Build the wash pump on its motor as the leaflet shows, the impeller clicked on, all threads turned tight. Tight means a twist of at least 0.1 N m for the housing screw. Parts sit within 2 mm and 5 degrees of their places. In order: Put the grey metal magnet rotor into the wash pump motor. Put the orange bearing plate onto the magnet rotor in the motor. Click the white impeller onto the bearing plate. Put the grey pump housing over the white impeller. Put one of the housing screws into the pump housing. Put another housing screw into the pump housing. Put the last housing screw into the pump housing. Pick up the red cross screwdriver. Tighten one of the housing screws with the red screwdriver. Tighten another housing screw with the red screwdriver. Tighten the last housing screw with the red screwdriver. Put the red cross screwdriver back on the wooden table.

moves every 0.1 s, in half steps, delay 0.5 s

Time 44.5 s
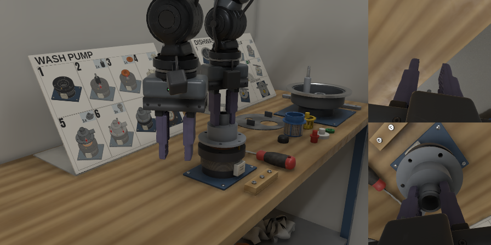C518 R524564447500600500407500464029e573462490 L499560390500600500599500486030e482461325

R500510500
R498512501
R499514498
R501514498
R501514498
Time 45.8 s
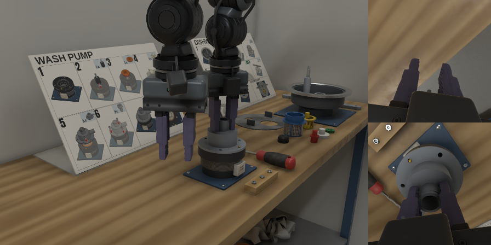C518 R524567447500600500407500464029e573463491 L499560390500600500599500486030e482461325

R500502500
R500504500
R500506500
R500506500
hold
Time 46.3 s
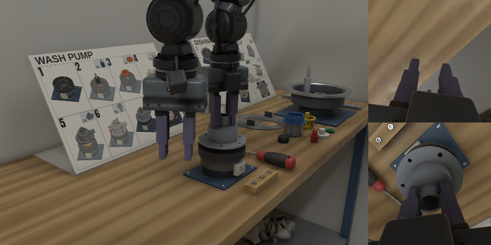C518 R524565448500600500407500464029e573462491 L499560390500600500599500486030e482461325

hold
R500506500
hold
R502506499
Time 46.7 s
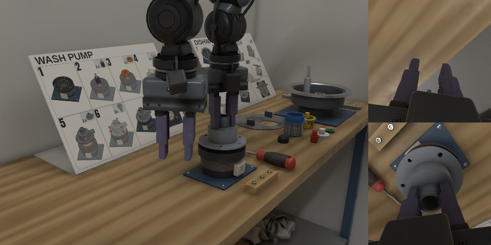C518 R524565448501600499407501464029e573463491 L499560390500600500599500486030e482461325

hold
R501506498
R499506496
R498506499
R500506500
R500500500
R500500500
R500504500
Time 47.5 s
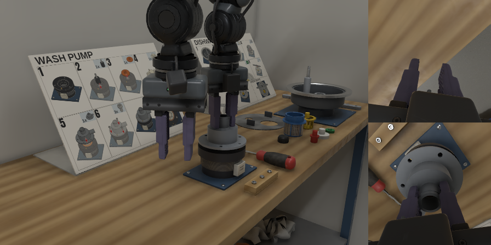C518 R524565448501600499407501464029e573463490 L499560390500600500599500486030e482461325

R500506500
R500506500
R500506500
R500506500
